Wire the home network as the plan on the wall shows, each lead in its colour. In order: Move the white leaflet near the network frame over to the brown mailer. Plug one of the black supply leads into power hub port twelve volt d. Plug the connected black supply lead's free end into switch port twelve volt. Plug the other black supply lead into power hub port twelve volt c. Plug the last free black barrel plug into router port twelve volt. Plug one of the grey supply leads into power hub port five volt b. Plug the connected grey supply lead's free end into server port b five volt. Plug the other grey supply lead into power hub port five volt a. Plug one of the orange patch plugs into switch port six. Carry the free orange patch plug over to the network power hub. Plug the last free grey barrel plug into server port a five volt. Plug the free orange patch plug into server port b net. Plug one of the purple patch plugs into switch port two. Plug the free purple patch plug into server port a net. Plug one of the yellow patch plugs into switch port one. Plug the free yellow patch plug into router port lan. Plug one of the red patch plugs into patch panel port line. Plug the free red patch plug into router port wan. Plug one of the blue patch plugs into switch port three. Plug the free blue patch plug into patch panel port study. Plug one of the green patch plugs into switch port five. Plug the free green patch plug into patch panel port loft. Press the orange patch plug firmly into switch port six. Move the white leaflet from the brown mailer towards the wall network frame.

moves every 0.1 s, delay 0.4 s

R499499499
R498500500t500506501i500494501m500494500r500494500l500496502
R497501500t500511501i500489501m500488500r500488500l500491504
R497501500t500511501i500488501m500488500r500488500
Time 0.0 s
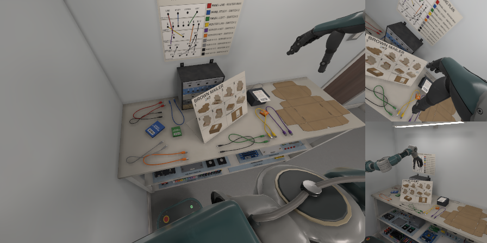C555 R603558355500600499462501593096t515488623i521606624m504606625r487607622l472604602e618536256

Rt500512500i500488500m500488500r500488500l500496502
Rt500512500i500489500m500488500r500488500l501494503
Rt500512500i500490500m500488500r500488500l501489503
Rt500512500i500489500m500488500r500489500l500488502
Rt500506500i500497500m500499500r500495500l500491500
Rt501522497i500489499m500495499r500496500l500494500
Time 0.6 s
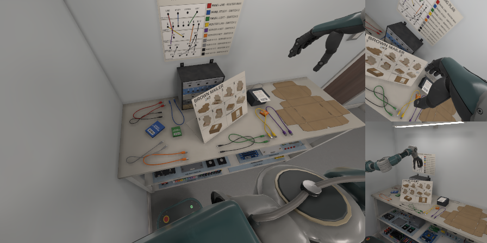C555 R602559355500600499462501593075t515501624i521591626m504592625r488592622l472596606e618537257

R498499498t500501500i500498500m500497500l500497500
Rt500507499i500493499m500495500l500498500
Rt500492501i500503500m500499500
hold
Rm500501500
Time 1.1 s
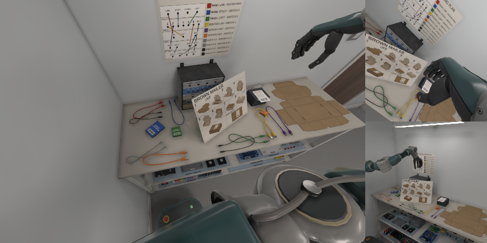C555 R602559355500600499462501593043t515520624i521577626m504579625r488578622l473581609e618537257

Ri500501500
R498500501
R498501505500499499500
R497503511500499498500
R495506517500498497500e498509523
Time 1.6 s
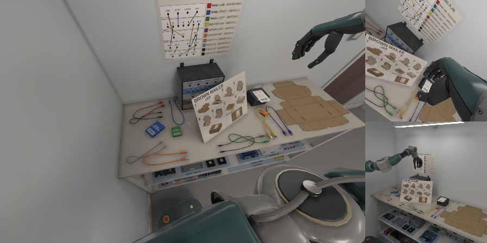C555 R602559355500600499462501593043t515518624i521576625m504576625r488577622l473579609e618536256

R493508522499497497500e497514528
R492511527499497496500e495515535
R489513531499497496500e492516539
R486517533498497495500
R483520535498497495500
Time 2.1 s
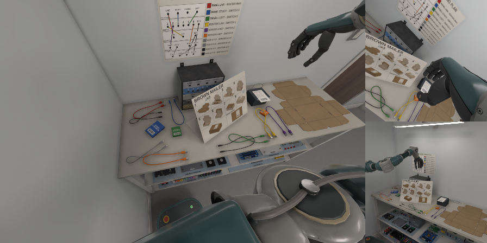C555 R601560360503600499460502592044t515518624i521576625m504576625r488577622l473579609e618538261

R479523537497497496500
R475527537496497496500
R470530535495497496500
R467532532494497496500
R464534528494497497500e465524540
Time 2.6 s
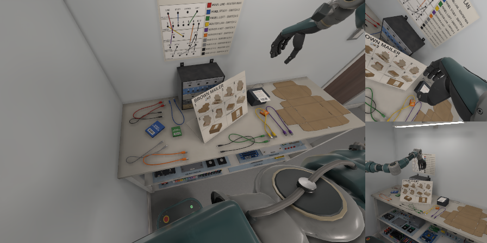C555 R595568377510599496456508589044t515518624i521576625m504576625r488577622l473579609e614547281

R461536523493497497500e462525537
R459538518492497497500e459526534
R458537514491497497500e458523530
R458535510491497497500e458521526
R460532506492497497500e461518521
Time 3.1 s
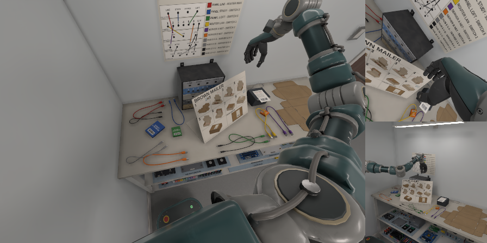C555 R580585394516598486452520585044t515518624i521576625m504576625r488577622l473579609e599560304

R464528502493497498500e465516516
R469524499493497498500e469512512
R474519497494498498500e473510510
R479514497496499498500e479507507
R486509497497499499500e486503505
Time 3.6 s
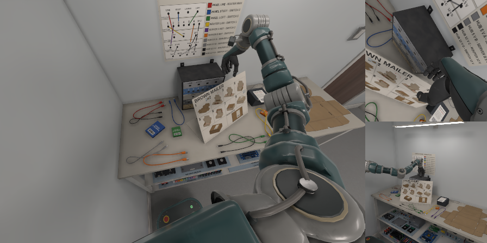C555 R560603400522594472449535578044t515518624i521576625m504576625r488577622l473579609e579572318

Re492501502
R499500498
hold
hold
hold
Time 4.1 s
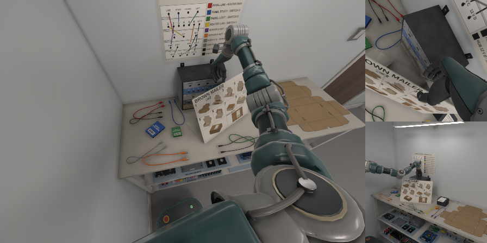C555 R550611400525590465447543573044t515518624i521576625m504576625r488577622l473579609e568577322

hold
hold
R499499497
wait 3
R502504489
R504509481
R506514480
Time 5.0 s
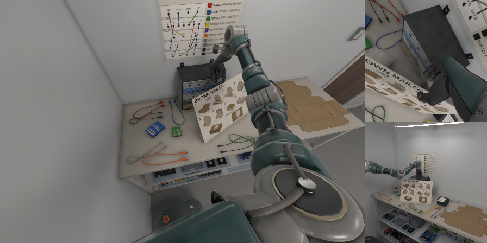C555 R549612399525590465447543573044t515518624i521576625m504576625r488577622l473579609e567578322

R505516485
R504518490
R504518492
R502511494
hold
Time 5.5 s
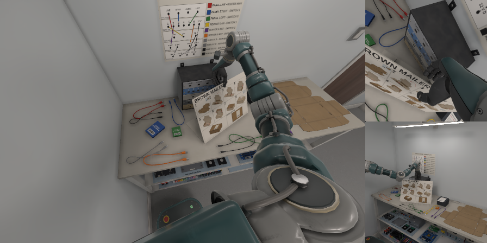C555 R551616394525590465447543573044t515518624i521576625m504576625r488577622l473579609e572582318

hold
hold
Rt500503500i500498500m500498500r500497500l500497500
Rt500505500i500495500m500495500r500495500l500495500
Rt500505500r500495500l500495500
Rt500505500i500495500m500495500r500495500l500495500
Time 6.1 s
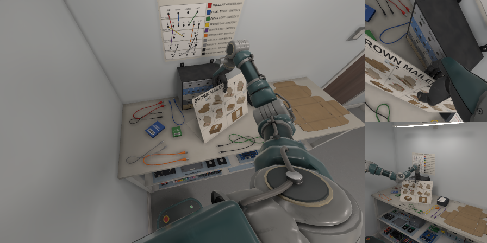C555 R553622391525590465447543573044t515518624i521576625m504576625r488577622l473579609e575586315

Rt500504500i500495500m500495500r500495500l500495500
Rt499504500i500495500m500495500r500495500l500495500
Rt499505500i500495500m500495500r500495500l500495500
Rt500505500i500495500m500495500r500495500l500495500
Rt500505500i500495500m500495500r500495500l500495500
Rt500505500i500495500m500495500r500495500l500495500
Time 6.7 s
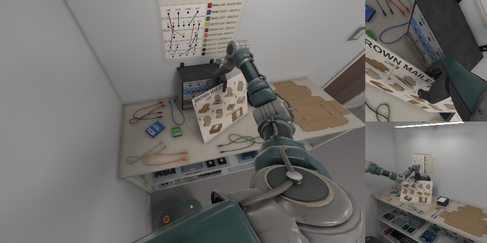C555 R553622391525590465447543573030t516524625i521569625m504569625r488569622l472571609e575586315

Rt500505500i500495500m500495500r500494500l500495500
Rt500505500i500495500m500495500r500494500l500495500
R500499498t500505500i500495500m500495500r500500499l500495500
Rt500505500i500495500m500495500l500495500
Rt500505500i500494500m500499500r500502500l500495500
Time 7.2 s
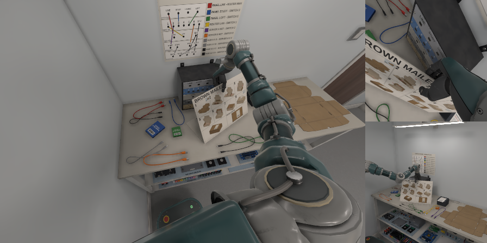C555 R553622391525590465447543573015t515532625i521561625m504561625r488561622l472563609e575586315

Rt500505500
Rt501513495i499493497m500496498r500499500l501499500
Rt503526487i499487493m500492496r500497499l501498499
R500499498501500500500t505535480i498481490m501490495r501495498l501497499
R502496495502500501500t505533481
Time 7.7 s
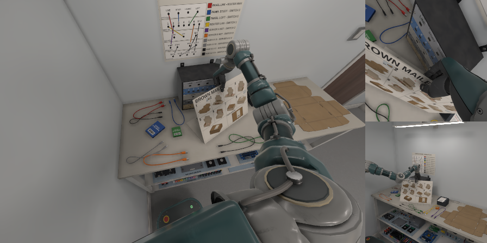C555 R553622391525590465447543573001t515538625i521554626m504555626r487559621l472555609e575586315

R504493491504500502500t504532482m501490495l501497499
R507491487505501503500i496481490r500499500
R508490485506501504500
R510488485506500505500
R510485484506500505500
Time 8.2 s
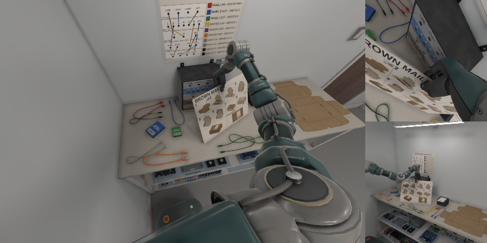C555 R553622391525591466447542573000t516542624i524553625m505554625r488555620l472554609e576586314

R510481483506500504500
R509478482506500504500t504531483i499479490r500498500e524493481
R509476482506500504500
R508474482505501504500
R506470484503505502500
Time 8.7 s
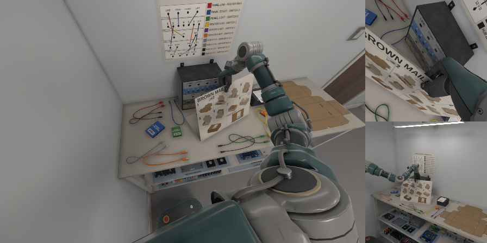C555 R557617385518595475444531577000t516542623i521554625m505554625r488555620l472552609e587588305

R503465485501509501500r500498499
R501462486500511500500
R500463485500511500500
R500468487500509500500
R500475490500507500500
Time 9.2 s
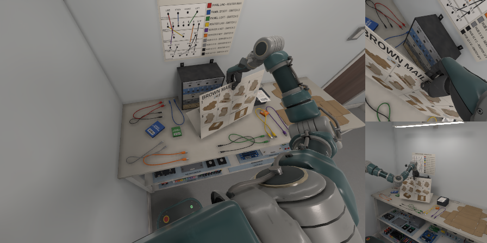C555 R561605377511598483445520581000t516542623i520554625m505554625r488553621l473552609e598584296

R500485495
hold
hold
R499499498
hold
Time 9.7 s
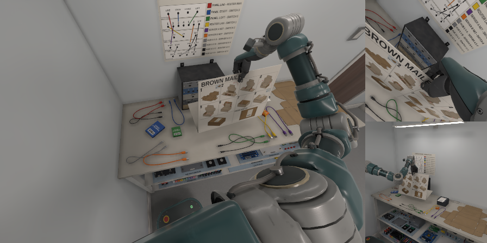C555 R562589371508598482459519589000t516542623i520554625m505553625r488553620l473552608e601578296

Rt503531484i499478490m500491496 B500499500
B499496500
B499493500
B498489500
B498486500
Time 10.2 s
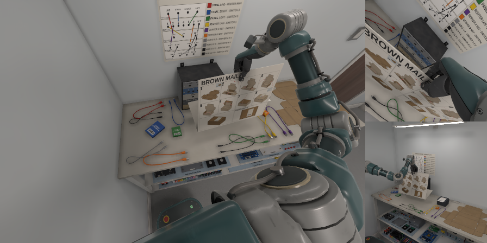C555 R562588371508598482460520590000t516542623i520554625m505553625r488553620l473552608e601577296

B497483500
B496481500
B496479500
B496476500
B495473500
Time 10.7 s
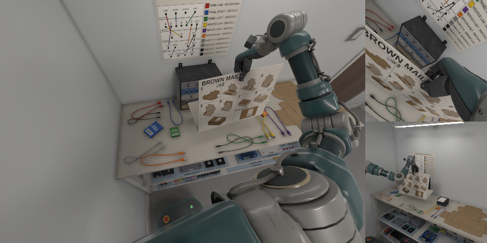C555 R562588371508598482460520590000t516542624i521554626m505553625r488553620l473552608e601577296

B494470501
B494468501
B494465500
B494463500
B493461500
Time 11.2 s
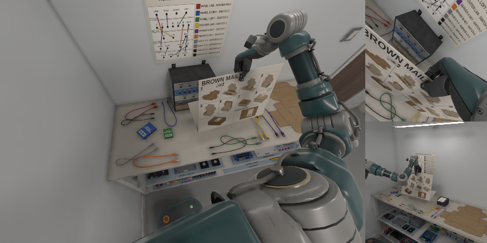C555 R562588371508598482460520590000t516542624i521554626m505553625r488553620l473552608e601577296

B493459501
B493457500
B492456501
B492454500
B491453501
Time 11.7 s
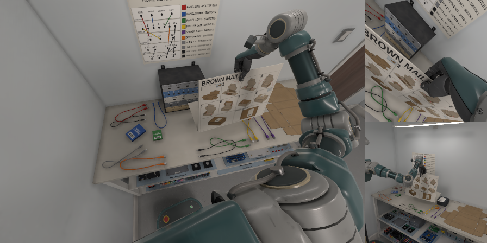C555 R562588371508598482460520590000t516542624i521554626m505553625r488553620l473552608e601577296

Rt502530483r500498499l501500500 B492451500
B491451500
B491449500
B491449501
B491448501
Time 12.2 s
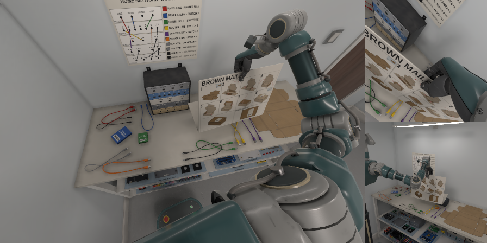C555 R562588371508598482460520590000t516542624i521554626m505553625r488553620l473552608e601577296

B491448500
B490447500
B490447500
B490448501
B491448501
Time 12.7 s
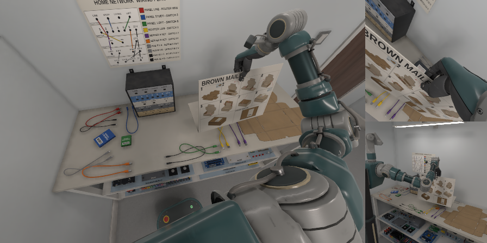C555 R562588371508598482460520590000t516542623i521554626m505553625r488553620l474552609e601577296

B491449501
Rt502530484l499500500 B491449500
B491450500
B492450500
B492452501
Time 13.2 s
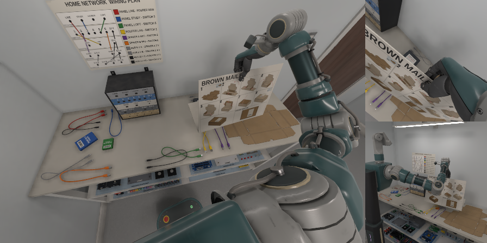C555 R562588371508598482460520590000t516542623i521554626m505553625r488553620l474552609e601577296

B492453501
B492455501
B492457500
B492459500
B493460500
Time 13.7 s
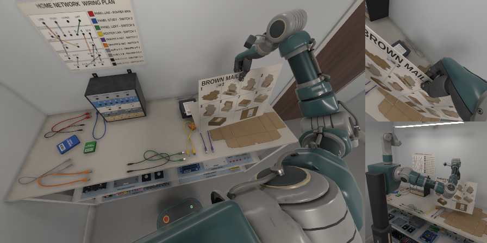C555 R562588371508598482460520590000t516542623i521554626m505553625r488553620l473552609e601577296

B494462500
B494464500
B494467500
Rt502529485i498478489 B494469501
B495472501
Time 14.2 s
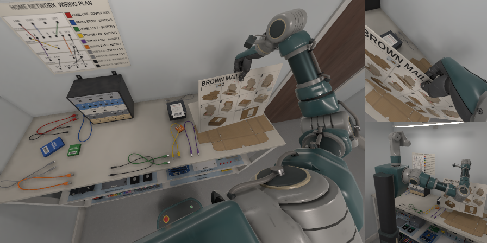C555 R562588371508598482460520590000t516542623i521554626m505553625r488553620l473552609e601577296

B495475500
B496478500
B496480500
B497482501
B497485500
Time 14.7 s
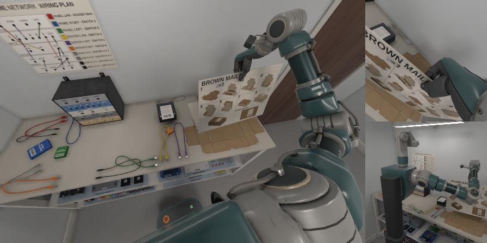C555 R562588371508598482460520590000t516542624i522554626m505553625r488553620l473552609e601577296

B498489500
B499492500
B499495500
hold
hold
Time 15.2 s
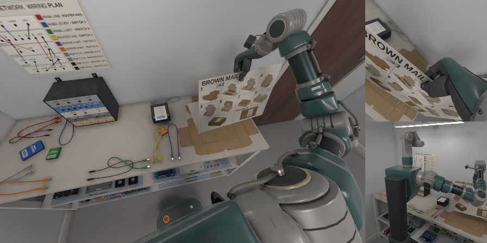C555 R562588371508598482460520590000t516541624i522554626m505553625r488553620l473552609e601577296

hold
hold
hold
R502499499500505500500
R504499498500510500500
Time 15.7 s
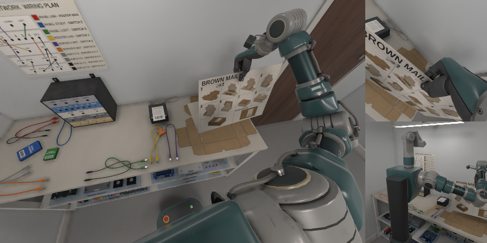C555 R562588371508598482460520590000t516541624i522554626m505553625r488553620l473552609e601577296

R505501498500515499500t501529485r501497499
R506505499500516499500
R503516502500511500500
R500526504
R498533505
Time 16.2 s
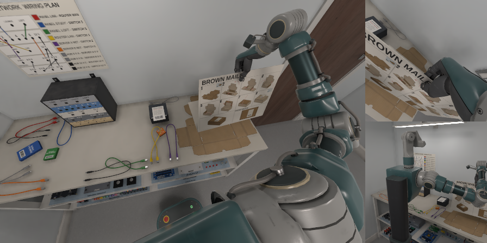C555 R563588371506598481466520592000t516541624i522553626m505553625r488553620l473552609e601577295

R498532505
R497530506500500499500
R497526508498500499500
R497522511497500499500
R496518514496500499500
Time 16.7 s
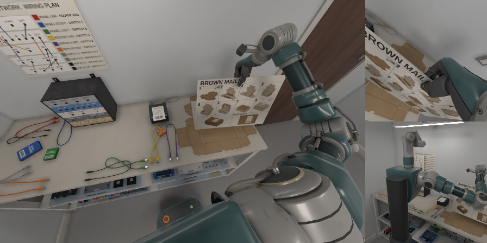C555 R564598373503598480481520596000t515541624i522553626m505553625r488552620l473552609e601581293

R496517515495500498500
R496515514494500498500
R496513513494500498500
R496510512495500499500
R496510511495500499500
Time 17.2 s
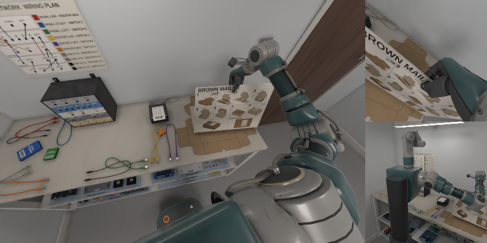C555 R563612378505597476481524595000t515541624i522553626m505553625r488552620l473552609e597586295

R496511510494500499500
R496511509494500499500
R497509509494500499500
R497508507495500499500
R498505504497500498500
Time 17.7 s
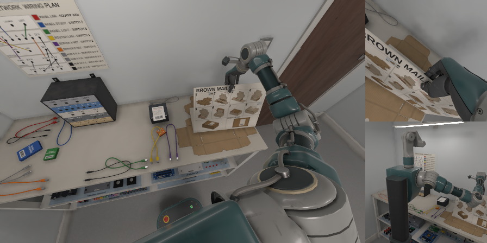C555 R562618386507594467482534592000t515541624i522553625m505553625r488552620l473552609e588587304

R498501501
hold
R499501499500500500500
hold
hold
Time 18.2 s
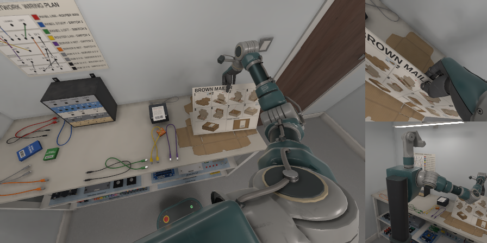C555 R561622390508590458482543589000t515541624i522553625m505552625r488552620l472553609e581586311

Rt501523490i498484493m500494497
Rt500508497i499495498m500498499r500499500
Rt500499500i500501500m500501500r500501500l500501500
R500501498t500499500i501502500r500502500l500502500
Rt500499500m500502500r500503500l500503500
Rt500499499i500503500m500503500r500503500l500503500
Rt500496499i500506500m500506500r500506500l499507500
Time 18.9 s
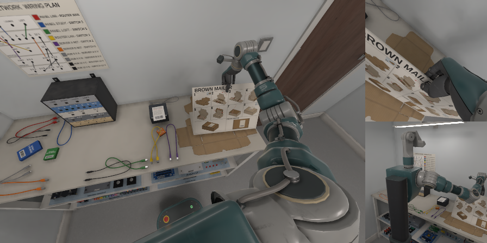C555 R561622391509590458482543589000t515540624i521553625m505552625r488552620l472552609e580586312

Rt500489500i500511500m500511500r500511501l499510500
Rt500487500i500513500m500513500r500511501l500513501
Ri499509500r499509501l500511501
Rt500496500
Rr499503500l500503500
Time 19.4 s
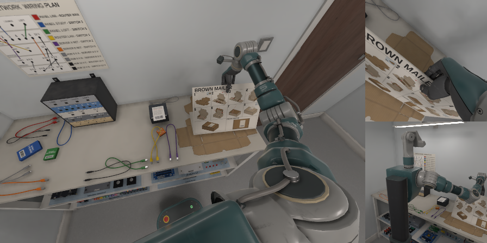C555 R561622391509590458482543588006t515536624i522557625m505557625r488557620l472557609e580586312

R499497499
R498487504
R497476509
R497469509
R497468503
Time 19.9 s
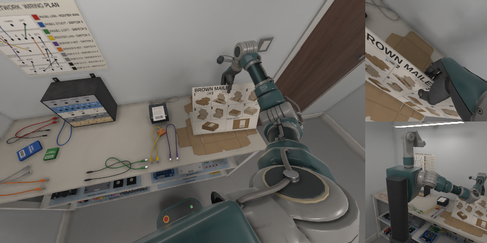C555 R561622391509590458482543589031t515523624i521569625m505569625r487570621l472572610e580586312

R500468494
R502470487
R502481488
hold
hold
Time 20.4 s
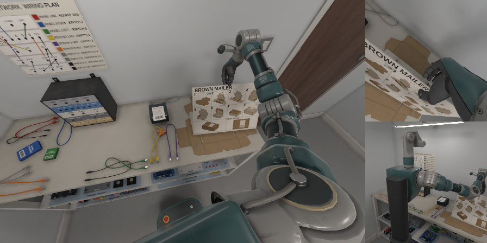C555 R560612394509590458482543589031t515523624i521570625m505570625r487570621l472572610e577581316

R499500499
hold
Rt500496501i500506501m500497498r500499500
Rt500486502i498517502m500484487r501489495l502494498
Rt500474501i496528500m501475468r502472475l505476488
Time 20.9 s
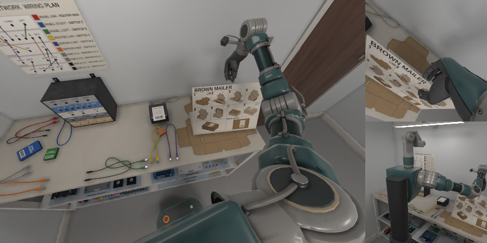C555 R561604391509590458482543589031t515523624i521570625m505570625r487570621l472572610e579579316

Rt500471498i495528497m501481463r502473459l507467469
Rt500479497m501492471r502485457l504478460
Rm501499482r500498476l502492468
Rm501499491r500500491l500500483
Rm500500496r500500498
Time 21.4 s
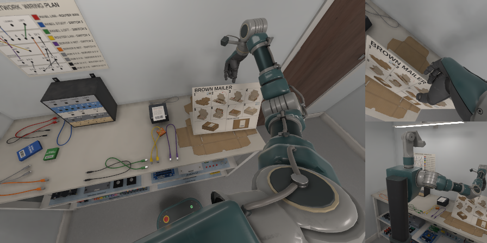C555 R561604391509590458482543589046t515509626i519588627m505551608r488555612l475561606e579579316

R500498495t500502501i499498501r500500495l500500496
R503494481t500508501i499493501m500500499l500500498
R507489464t500512501i500488501e531500477
R509486455t500513501i500489500e544488469
R510485452i500493498e546481465
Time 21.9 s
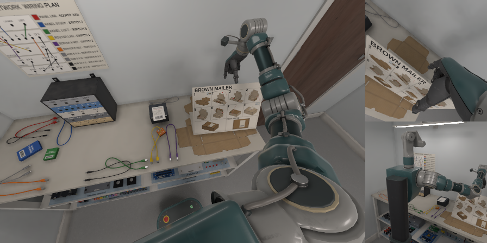C555 R561604391509590458482543589072t515488623i516605624m506543575r490540570l479539562e579579316

R508486453500500501500i500492490e540480466
R507487457t500501497i501488482
R504491472t500505493i501490485
Rt500510485i501491492
Rt500510484i501490498
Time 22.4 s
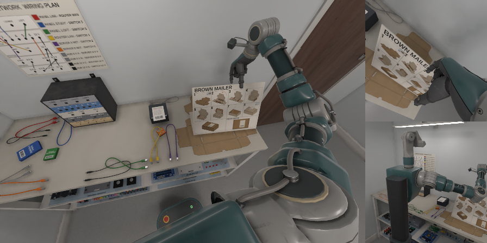C555 R564599375509590458482543589048t515504626i515590625m506543574r490540566l478539560e595576304

Rt501510489i501490500
Rt501510495i500495500
Rt501510498i500497500
R500499497t500504499
R500499497t500503499i501492497m500500498r500500498l501501498
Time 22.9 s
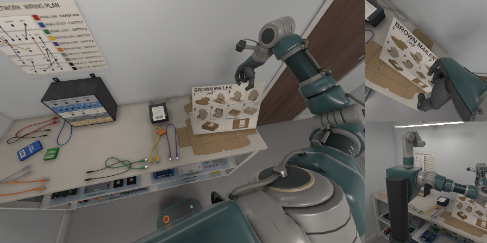C555 R566596364508590458482543589029t516514611i517572607m506543574r490540566l478539559e604570295

Rt500498500i500499500m500501500r501500500l501500500
Rt501503501m500500501r500500501l500500501
Rt501505499i500498499m500500501r500501500l500500501
Rt501512496i502490495m500500497r500500497l500500498
Rt500501500i500500501m500500501r500500501l501500500 B500502500
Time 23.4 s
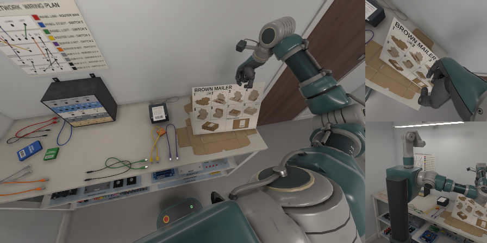C555 R566596364508590458482543589014t516525606i518564607m506543573r490540565l479539559e604570295

Ri499505503m500500501r500500501l500500501 B502506501
B504513503
B506520505
B508528506
B510534507
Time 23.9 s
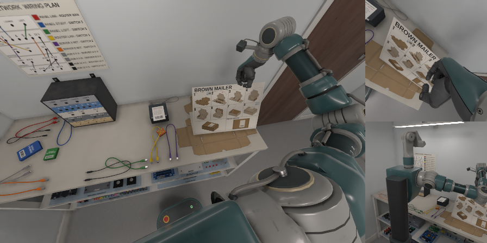C555 R566596363508590458482543589003t517533604i519558605m506543572r490540565l479539558e604570295

B512541508
B514546510
B515551511
B517556512
B518561513
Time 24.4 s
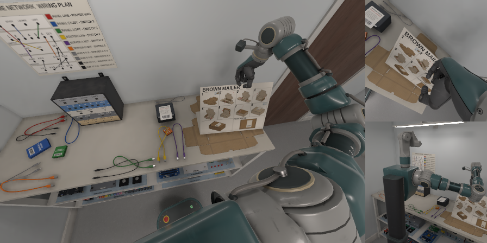C555 R566596363508590458482543589010t517529606i518565608m506543574r490540566l478539560e603570295

B519565513
B519568514
B520570515
B520572516
B521573515
